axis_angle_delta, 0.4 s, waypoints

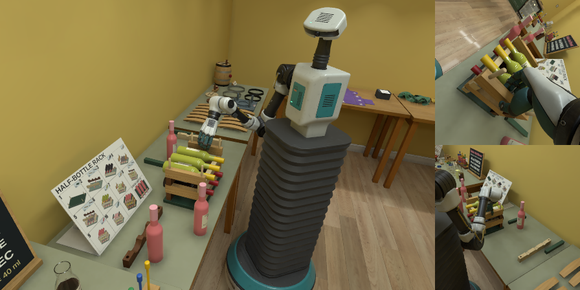R 403 -204 188, 15 -10 -98, 49 87 -2, 34, tips 15 22 124, 21 71 125, 4 71 125, -13 71 122, -27 73 110. Base. Camera 845 999 902, -33 -81 -48, -94 34 7

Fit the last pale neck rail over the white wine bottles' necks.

position: -0.1 -0.4 3.8; rotation: 0.12 0.02 -0.99 8.2; gripper: 3.4; thumb: -0.1 0.0 0.0; index: 0.0 0.0 0.0; middle: 0.0 0.0 0.0; ring: 0.0 0.0 0.0; little: 0.0 -0.1 0.0
base: 0.0 0.0 0.0
